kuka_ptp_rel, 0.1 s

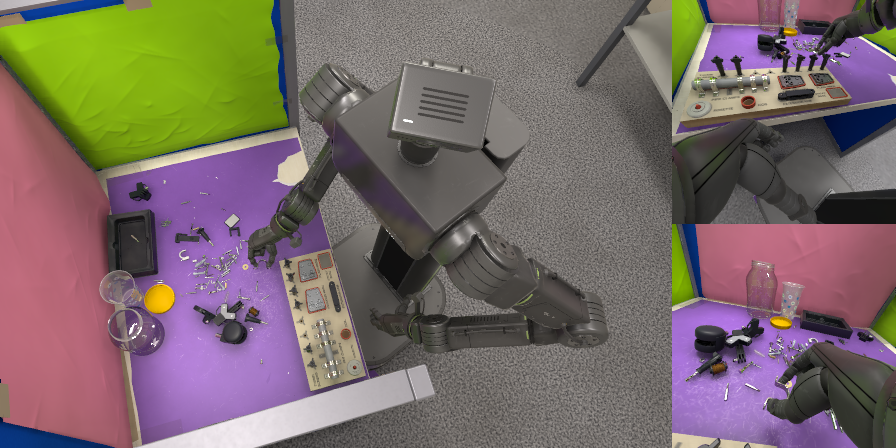R joints -37 14 -17 122 -28 -44 84, 318 -156 51, 32 38 -87, 78 -62 1, 11, tips 13 22 105, 12 55 106, 6 37 57, -8 35 51, -18 34 45. L joints -48 41 -17 126 45 -42 19, 120 127 41, -48 -49 -73, -88 30 38, 81, tips 13 10 103, 18 -89 104, 3 -90 105, -11 -90 102, -24 -88 86. Torso joints 806. Base. Camera 457 249 1385, -25 -26 -93, -79 61 4

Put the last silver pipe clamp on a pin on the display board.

R: PTP_REL {A1 -0.76, A2 1.17, A3 -1.24, A4 0.91, A5 -2.97, A6 3.25, A7 -0.79}
R: GRIP(0.0)
